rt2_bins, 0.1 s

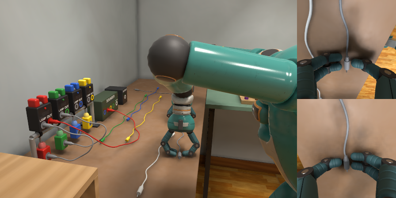R 439 -230 -1, 3 -15 -99, 100 10 2, 17, tips 0 -18 129, 12 16 129, -12 17 130. L 404 68 0, -1 17 -99, -100 -8 -1, 18, tips 0 18 129, 12 -17 129, -12 -17 131. Base. Camera 321 779 414, 25 -93 -29, -97 -26 0

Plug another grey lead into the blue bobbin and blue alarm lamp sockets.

0 128 128 128 128 128 128 234 128 128 128 128 128 128 128 127 129 128 128 128 128 128 128 236 128 128 128 128 128 128 128 128 128 128 128 128
